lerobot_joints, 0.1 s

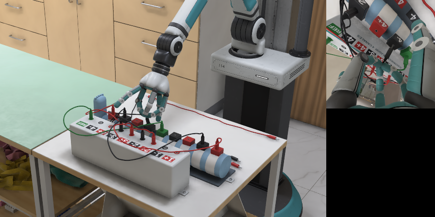R joints 3 24 105 5 17 -83, 716 -25 142, 55 0 -84, 21 97 13, 0, tips 0 -8 135, 99 -32 140, 5 6 136, -6 4 136, -99 -33 140. Torso joints 608. Base. Camera 1972 957 1006, -72 -52 -46, -59 81 1
{"j1.pos": 2.8, "j2.pos": 24.2, "j3.pos": 105.4, "j4.pos": 4.8, "j5.pos": 17.0, "j6.pos": -82.8, "grip.pos": 0, "thumb_x.pos": 0.0, "thumb_y.pos": -7.8, "thumb_z.pos": 135.3, "index_x.pos": 98.8, "index_y.pos": -31.9, "index_z.pos": 139.6, "middle_x.pos": 5.4, "middle_y.pos": 5.6, "middle_z.pos": 136.2, "ring_x.pos": -6.0, "ring_y.pos": 4.4, "ring_z.pos": 136.0, "little_x.pos": -99.4, "little_y.pos": -32.5, "little_z.pos": 139.5, "t1.pos": 608.0, "forward.pos": 0.0, "left.pos": 0.0, "turn_left.pos": 0.0}

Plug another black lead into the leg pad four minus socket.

{"j1.pos": 3.0, "j2.pos": 24.7, "j3.pos": 102.7, "j4.pos": 3.5, "j5.pos": 24.8, "j6.pos": -81.6, "grip.pos": 0, "thumb_x.pos": 0.0, "thumb_y.pos": -1.7, "thumb_z.pos": 130.2, "index_x.pos": 98.5, "index_y.pos": -32.6, "index_z.pos": 140.0, "middle_x.pos": 1.2, "middle_y.pos": 1.4, "middle_z.pos": 132.1, "ring_x.pos": -0.9, "ring_y.pos": 0.5, "ring_z.pos": 132.0, "little_x.pos": -99.3, "little_y.pos": -32.4, "little_z.pos": 139.6, "t1.pos": 607.9, "forward.pos": -0.1, "left.pos": 0.0, "turn_left.pos": 0.0}
